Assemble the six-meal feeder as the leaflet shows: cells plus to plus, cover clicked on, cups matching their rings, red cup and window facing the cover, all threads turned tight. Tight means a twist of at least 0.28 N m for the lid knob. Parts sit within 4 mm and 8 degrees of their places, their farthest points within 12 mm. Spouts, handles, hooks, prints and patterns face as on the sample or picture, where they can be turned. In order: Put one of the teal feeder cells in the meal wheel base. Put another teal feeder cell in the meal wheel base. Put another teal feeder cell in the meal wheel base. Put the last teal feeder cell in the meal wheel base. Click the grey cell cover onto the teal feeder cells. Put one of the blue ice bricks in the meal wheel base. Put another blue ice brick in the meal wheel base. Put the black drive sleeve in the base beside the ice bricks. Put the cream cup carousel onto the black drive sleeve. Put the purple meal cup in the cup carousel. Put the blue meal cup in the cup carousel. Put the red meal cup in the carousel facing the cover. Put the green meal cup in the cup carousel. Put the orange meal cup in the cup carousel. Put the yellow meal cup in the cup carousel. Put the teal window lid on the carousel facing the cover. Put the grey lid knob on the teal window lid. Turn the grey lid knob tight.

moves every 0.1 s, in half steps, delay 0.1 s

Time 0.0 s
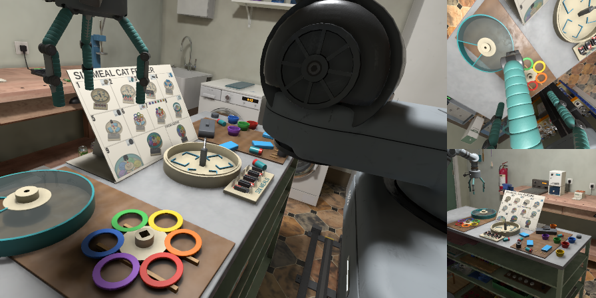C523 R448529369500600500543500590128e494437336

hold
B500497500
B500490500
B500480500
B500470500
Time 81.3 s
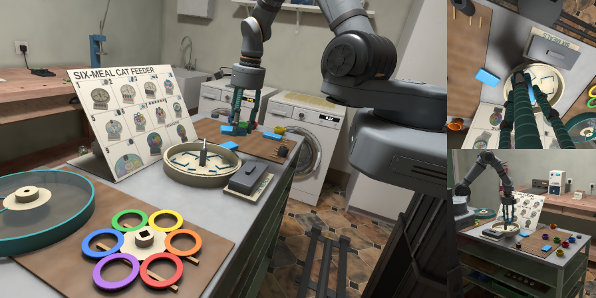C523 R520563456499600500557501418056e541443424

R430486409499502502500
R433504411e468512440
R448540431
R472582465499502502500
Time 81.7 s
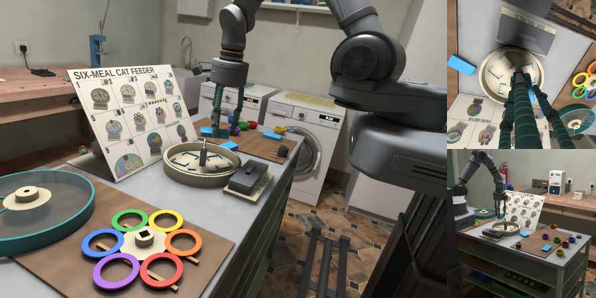C523 R504560436499600500556500417056e534442409

R490596490
R498584503
R501560503
R502536501
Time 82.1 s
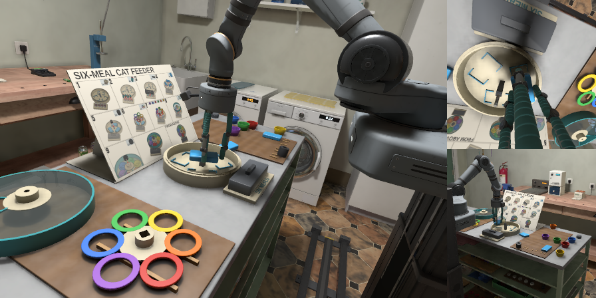C523 R500579431499600499555500416056e525454412

R502518501
hold
hold
R500500500
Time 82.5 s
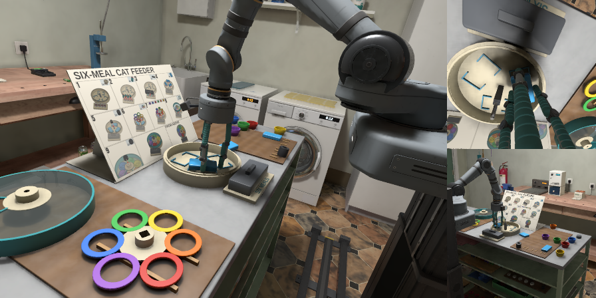C523 R501584431498600500555501416056e523457414

hold
hold
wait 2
R502514501510498506500
R502528501516498512500
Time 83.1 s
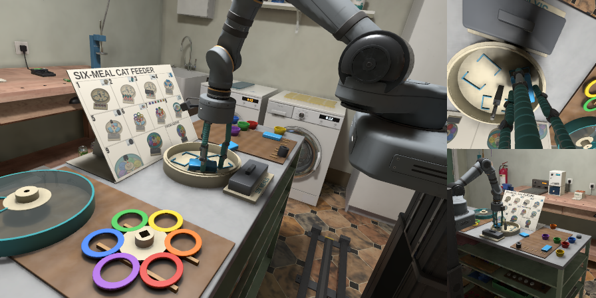C523 R501584431499600500555500416056e523457414

R499526497513498510500
R499516497506500506500
R504508498
R507504495
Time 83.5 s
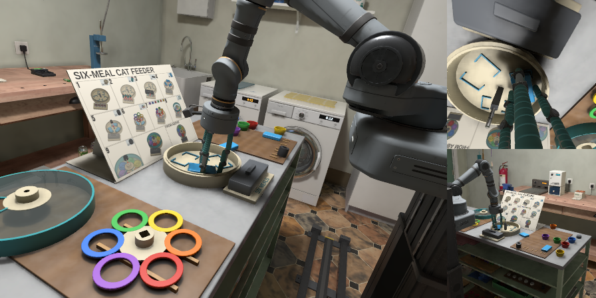C523 R501589431492599508555512417056e523460411

R505508496492500493500
R501510498484500488500
R498510503484500491500
R498506503492500498500
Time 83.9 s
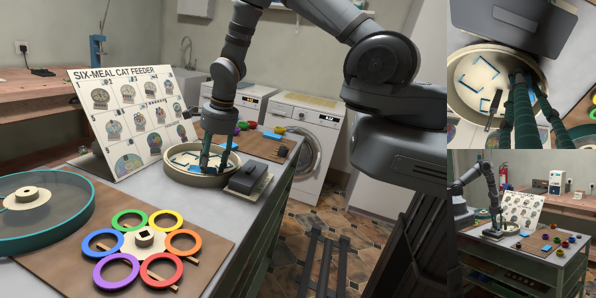C523 R501590431496600504555505417056e521461414

hold
hold
R497504501
hold
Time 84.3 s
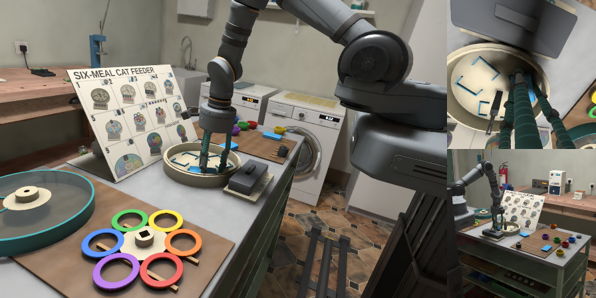C523 R501590431497600500556502417056e520462416

R497504501499500502510
R497504501499500502508
hold
hold
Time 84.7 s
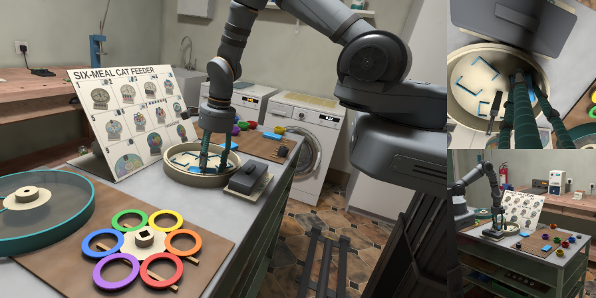C523 R501591431498600500555501417060e520462417

hold
hold
R500482500500498500511
R500456500
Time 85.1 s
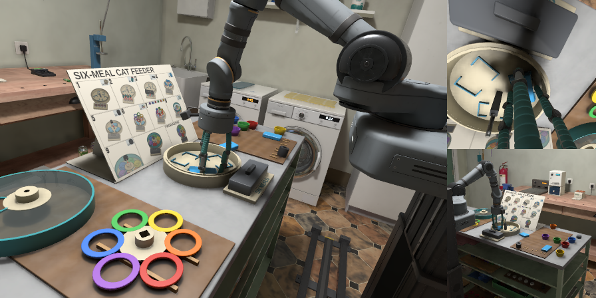C523 R501591431497600500555501417063e520462417

R500428500
R502408501
R503396502
R504400509501498498500
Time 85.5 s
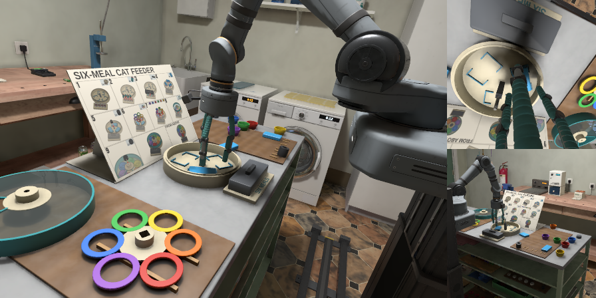C523 R501576431497600500556502417075e526451412

R513430542502488497500
R523470576503478495500
R529508598503474495500
R531532603505472496500
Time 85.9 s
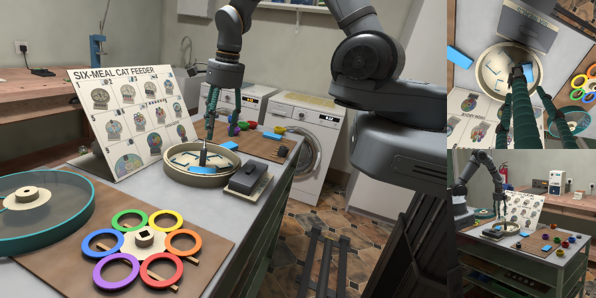C523 R504561440498600502563502423075e533442412

R532540601505470496500
R531540599505470496500
R530538600507472495500
R530538600507472495500
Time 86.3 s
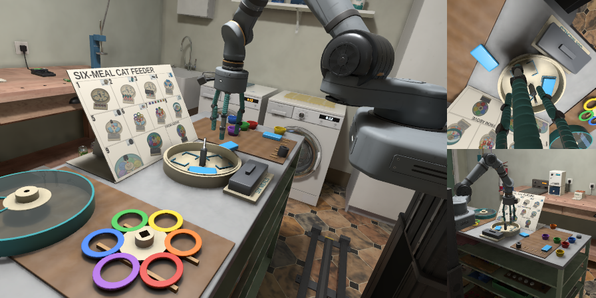C523 R511569462501600504579502439075e533449430

R531538599505472496500
R531538594505474496500
R524532578505478496500
R517522558505484496500
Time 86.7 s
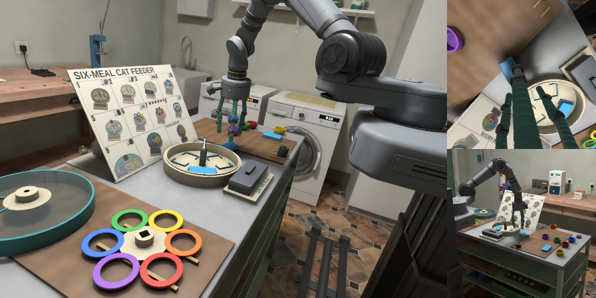C523 R518577484504600508590500457075e534457446

R510512535504490498500
R507508520503494499500
R504504509
hold
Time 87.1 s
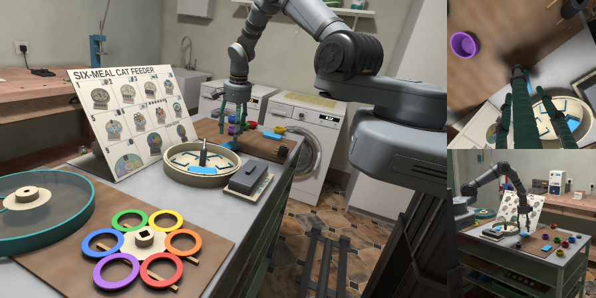C523 R521581493505599510594499465075e535461453

hold
hold
hold
hold
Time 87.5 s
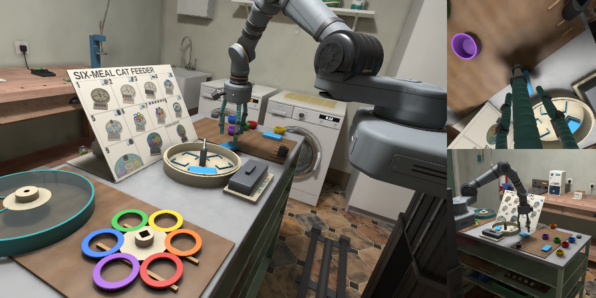C523 R521581493505599511594499465075e535461453

R498516499499494502500
R496532500499492502500
R496538500
R497534501500498500500
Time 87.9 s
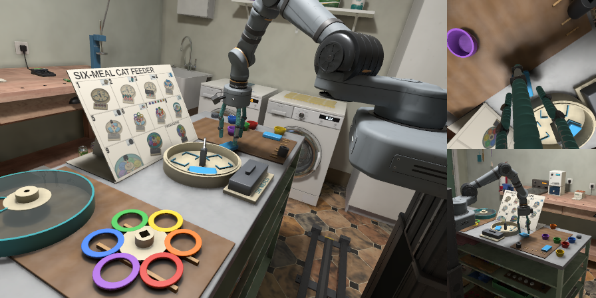C523 R520586493504599510595499468075e535464454

R500528500
R500520500
hold
R501502498
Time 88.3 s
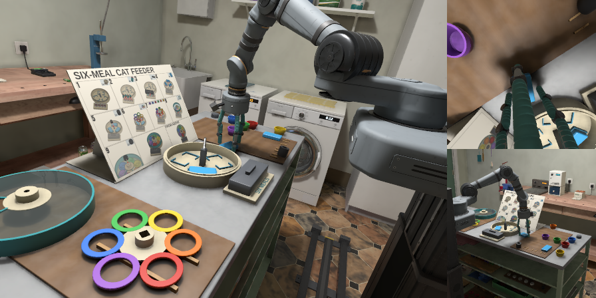C523 R520591493504599510595499469075e533468456

hold
R500500500
hold
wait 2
R500500500500500500477
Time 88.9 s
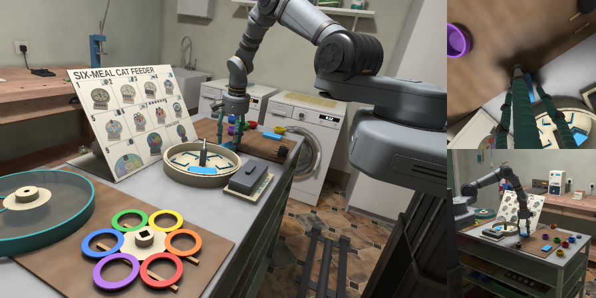C523 R520591493504599510595499469075e533468456

hold
hold
hold
hold
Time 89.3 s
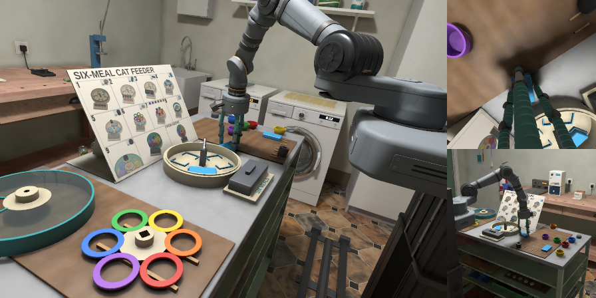C523 R520591493504599510595499469058e533469456

hold
hold
R500500500500500500494
R500488500
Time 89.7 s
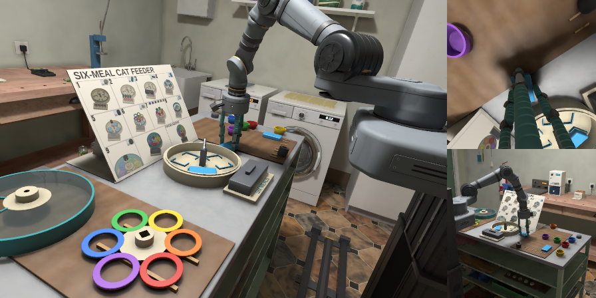C523 R520591493504599510595499469056e533469456

R500466500
R492440491500498500500
R478422478497494501500
R456426456496486500500
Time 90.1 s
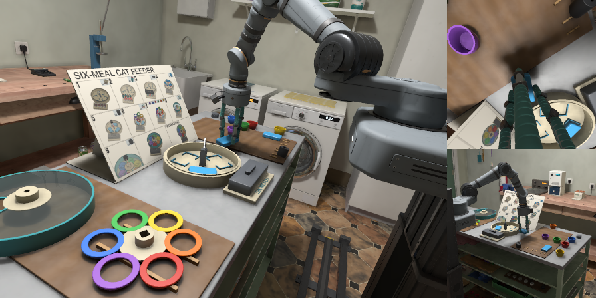C523 R519582492503599510595500470056e534463454

R433446436493480500500
R419462424491476499500
R414468421491476499500
R414472421492476502500
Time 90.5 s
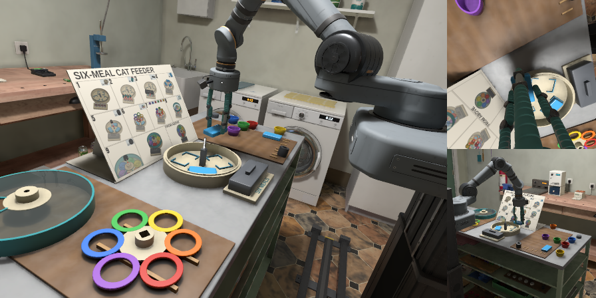C523 R504570478502600506599498486056e530454443

R414472421494476503500
R423498430494478503500
R440544445495482501500
R462574466496488502500
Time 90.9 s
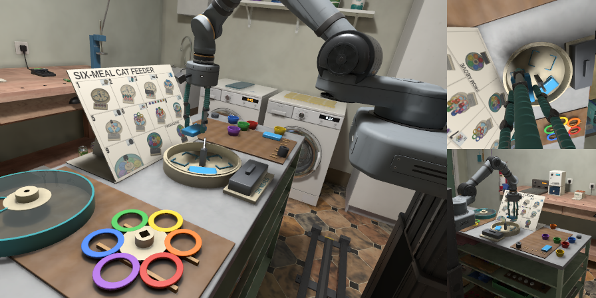C523 R486568462501600501600499503056e522454433

R484576488
R498558499
R503536502
R502520501
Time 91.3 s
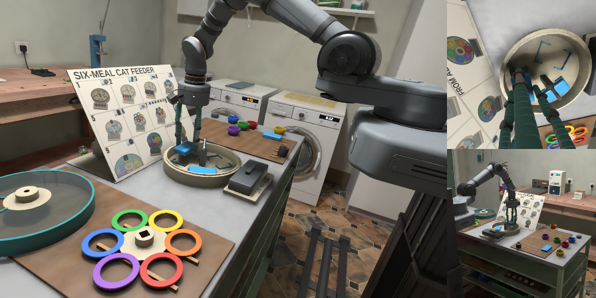C523 R483582459500600500600500507056e515464434

hold
hold
hold
hold
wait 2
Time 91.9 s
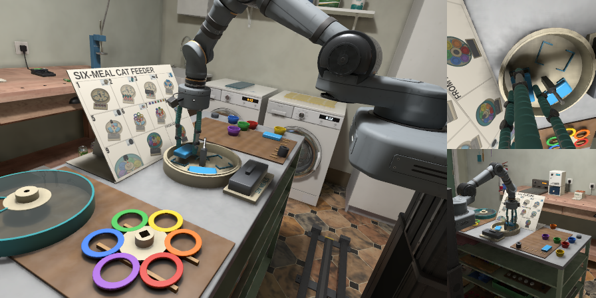C523 R483584459500600500600500506056e514466434

hold
R500514500490500494500
R498528499483500490500
R497528501486500492500
R499520502493500496500
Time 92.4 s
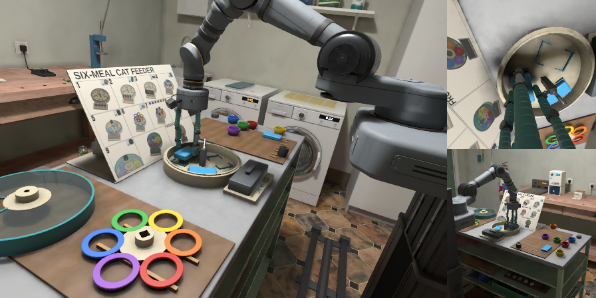C523 R483587458504600494600496506056e512471438

R499508502
R499502506
R499506506508500507500
R501508503515500511500
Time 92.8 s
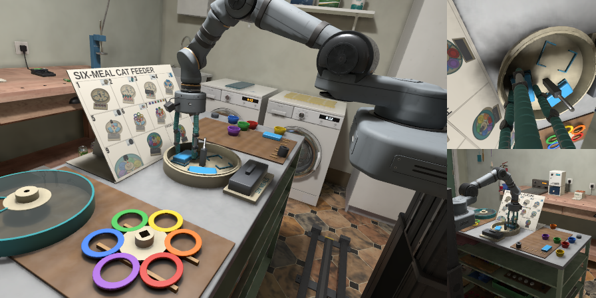C523 R483589459506599491600495507056e511474440

R500508500514498508500
R501508498508498502500
hold
hold
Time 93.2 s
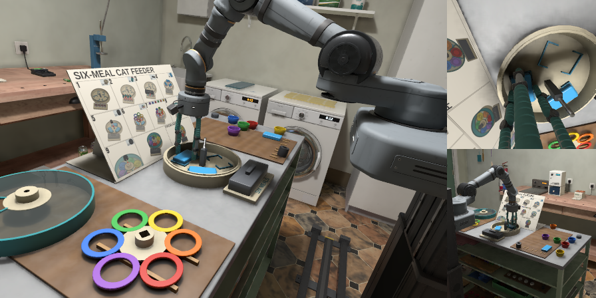C523 R483590459499600499600501506056e513470437

R500508500501500498510
R500508500501500498508
hold
hold
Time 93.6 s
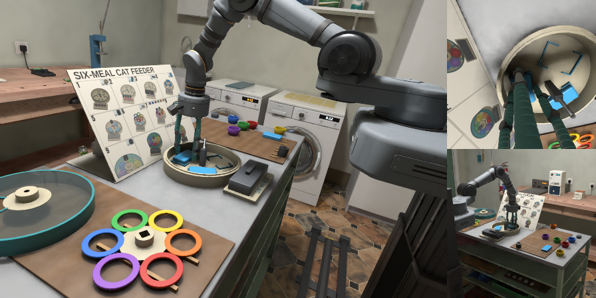C523 R483591459499600499600501506062e513471437

hold
hold
hold
hold
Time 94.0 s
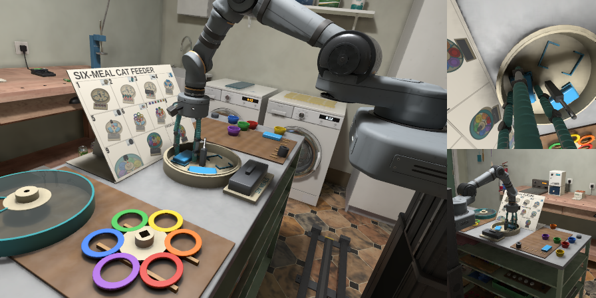C523 R483591459500600499600500506064e512471436

R500484500
R500470500
R500472500
R500482500
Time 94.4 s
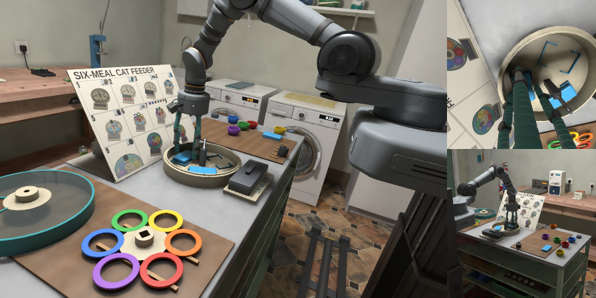C523 R483588459500600499600500506064e513468436

R500492500
R500496500
hold
hold
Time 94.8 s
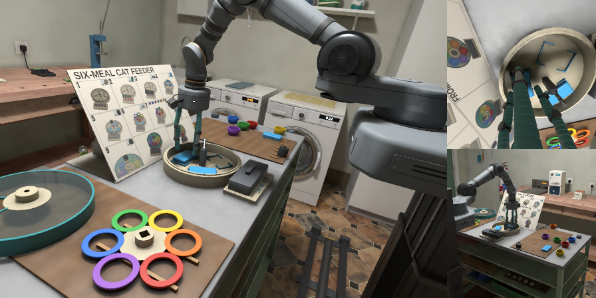C523 R483585459500600499600500506064e514467435

R500486500500500500512
R500468500
R500448500
R505434503
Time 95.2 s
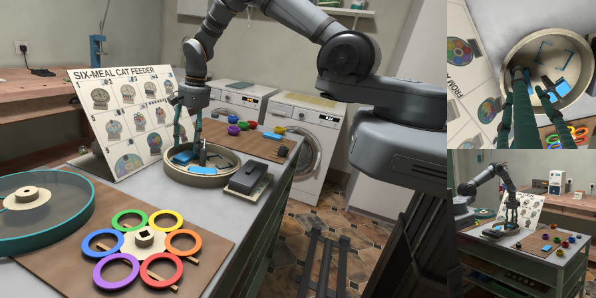C523 R483582459500600499600500506071e515464434

R522426517501496498500
R544428537499492497500
R567454559498490499500
R584486571498486499500
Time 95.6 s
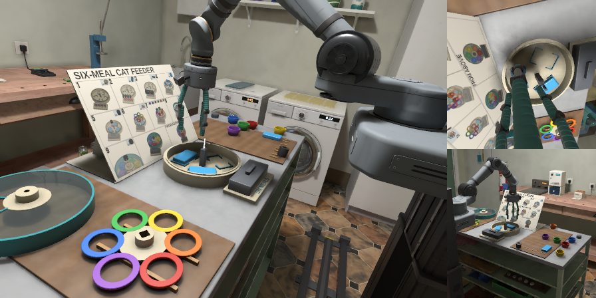C523 R487566463500600500600500509076e522454434

R588502576500486500500
R588506576501486498500
R589506574501484498500
R589506574501484498500
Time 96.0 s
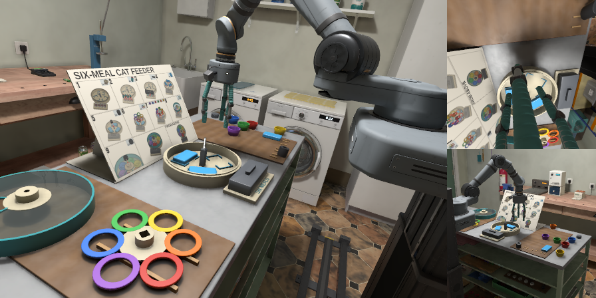C523 R506565479500600500598500520076e533450445

R591506575500486500500
R590506577500486500500
R588504576501486498500
R586504575501486498500
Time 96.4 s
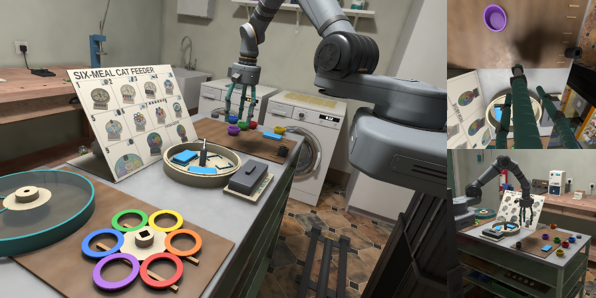C523 R526566495500600500595500531076e545450457

R587504573501484498500
R589506574501484498500
R588506576500486500500
R588506576500486500500
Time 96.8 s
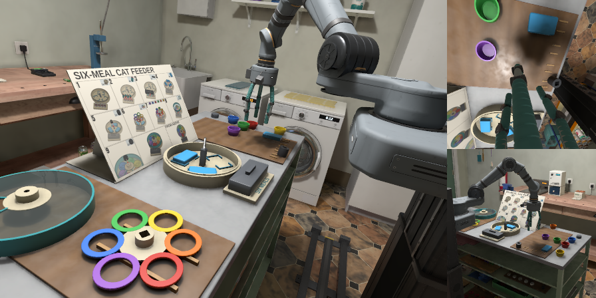C523 R545567511501600500590500543076e557453469

R588504576501486498500
R585508572501486498500
R579526566500486500500
R568546558502488501500
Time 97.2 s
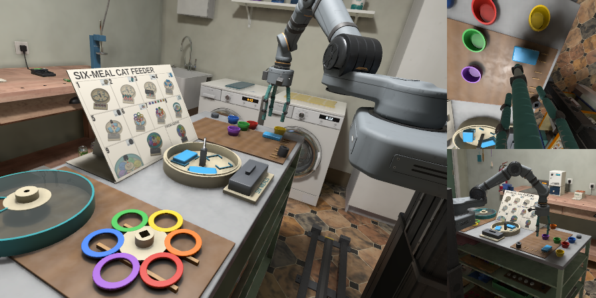C523 R565568528501600499585499552076e570459482

R543558538
R516560516503498499500
R501546503
R497526498
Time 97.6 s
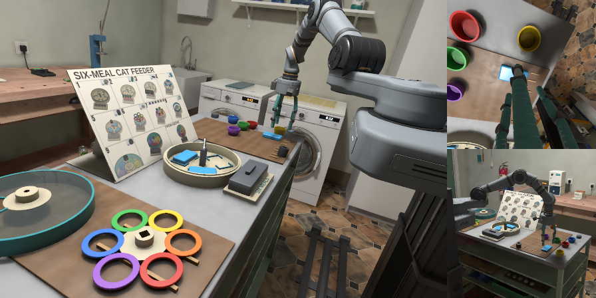C523 R575580537501600499582500557076e578469491

R498510499
hold
R500500500
hold
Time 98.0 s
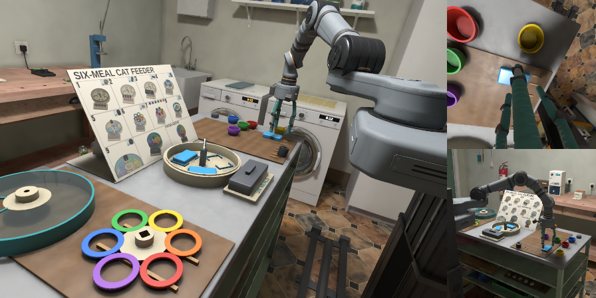C523 R575584537501600500582499557076e577471491

hold
R498512496499498502500
R496526495
R497530498499498502500
R497528501
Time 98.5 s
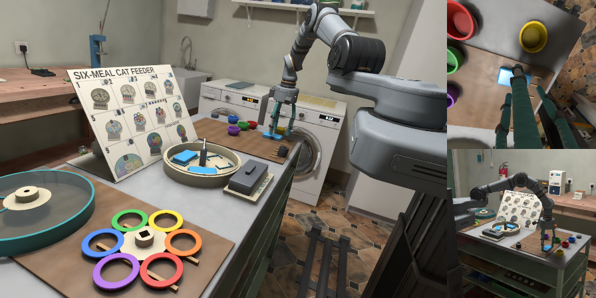C523 R575587536500600499581500558076e577473492

R500520500
R500514500
R500506500
R500502500
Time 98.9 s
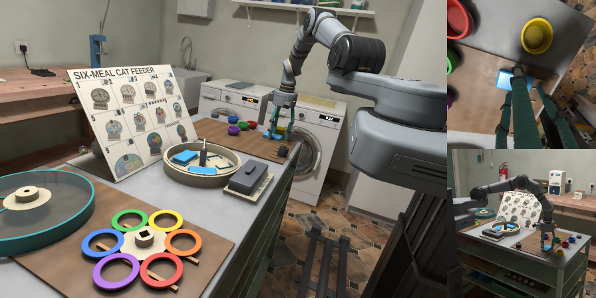C523 R574591536500600499581501558076e577476493

hold
hold
hold
R500500500500500500477
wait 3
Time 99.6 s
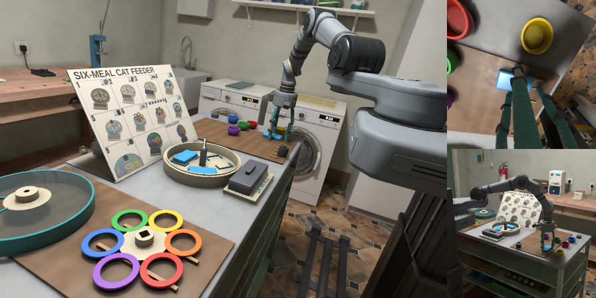C523 R574591536500600499581501558072e577477493

hold
hold
R500500500500500500494
hold
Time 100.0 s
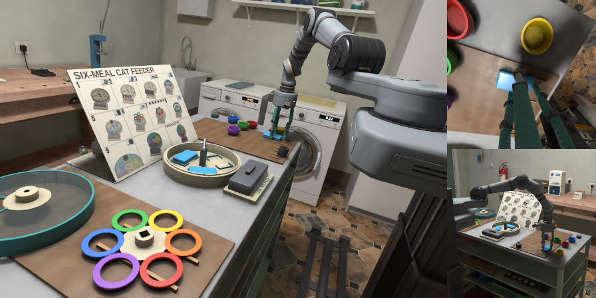C523 R574591536500600499581501558056e577477493

R498490496
R495474493500502500500
R480466475500506500500
R458472441500512500500
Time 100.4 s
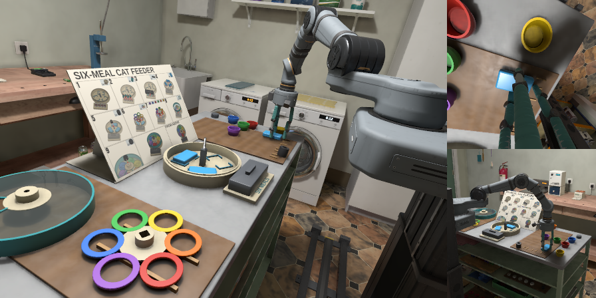C523 R574589535500600500582500558056e577474492

R438480418500516500500
R432486410498516499500e443460439
R433488408498516499500
R433488408498518499500
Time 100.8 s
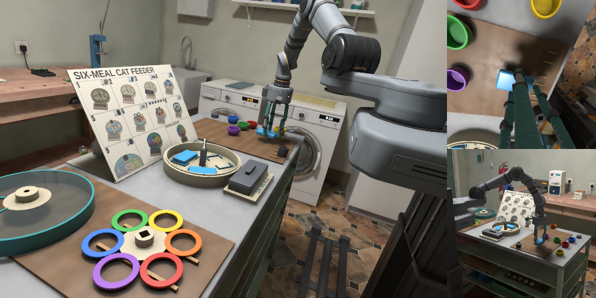C523 R562584520499600500587500549056e567464482

R433486408498518499500
R433486408497516501500
R432486410499516502500
R432486410500518500500
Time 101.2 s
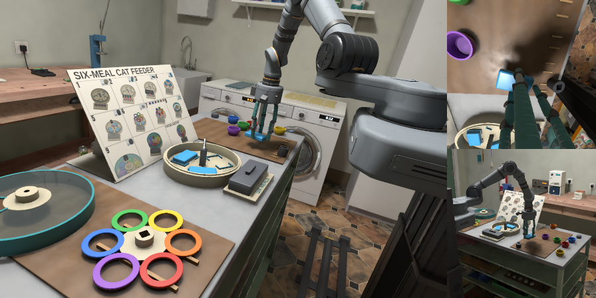C523 R547581499500600500593500537056e555457468

R431486407498518499500
R431488407497518501500
R432488410499516502500
R432486410499516502500
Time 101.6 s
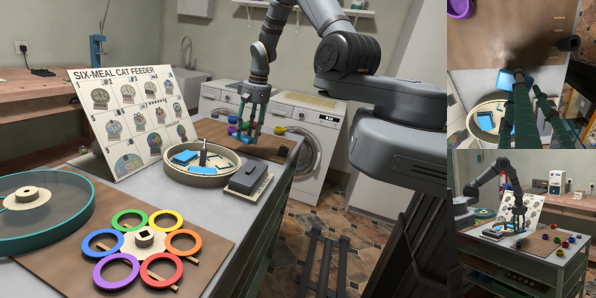C523 R532578479500600500597500524056e544452453

R433490408500518500500
R433496408500518500500
R444512424499514502500
R463534451497508501500
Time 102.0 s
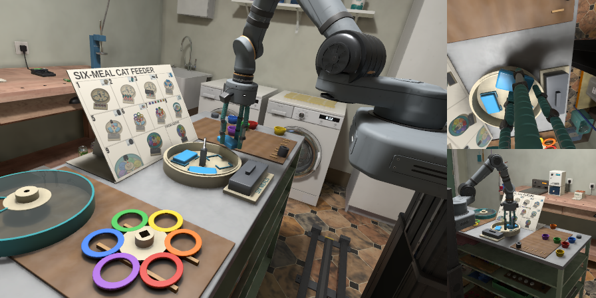C523 R517576459500600501599500511056e533449436

R481540477497506501500
R492532493
R500518500
hold
